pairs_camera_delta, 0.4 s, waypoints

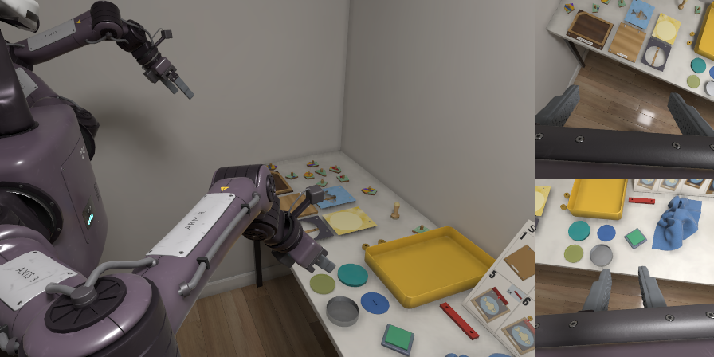R 107 161 709, 59 49 64, 50 40 -77, 33. L -268 -268 1109, 52 58 63, 58 30 -76, 110. Base. Camera 1668, -4 -87 -48

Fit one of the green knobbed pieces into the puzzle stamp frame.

R: position x=+25 y=+152 z=+59 rotation rx=-10.4 ry=-24.8 rz=-0.1 | L: position x=-1 y=+0 z=+1 rotation rx=+0.0 ry=+0.0 rz=-0.1
